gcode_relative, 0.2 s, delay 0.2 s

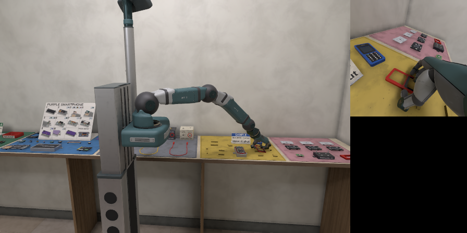R 708 414 856, -6 40 -92, 100 1 -6, 32, tips 15 14 108, 16 79 109, 6 44 74. Base. Camera 304 -1067 1405, -10 97 -22, 100 10 -1

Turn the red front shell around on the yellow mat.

G91 G1 X-0.1 Y-0.2 Z-0.4 A0.0 B0.0 C0.0 S31.1
M100 (thumb) 0.4 2.9 -0.8
M100 (index) 0.5 -2.3 -0.8
